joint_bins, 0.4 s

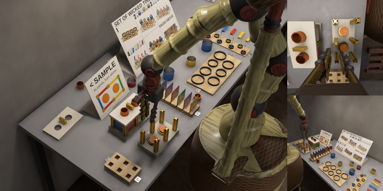R joints -29 -12 37 119 1 35 113, 346 182 151, 0 2 -100, -100 -9 0, 23. Torso joints 258. Base. Camera -300 985 1398, 44 -52 -74, -75 -66 2

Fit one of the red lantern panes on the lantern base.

179 120 125 136 128 133 80 31 128 128 128 128
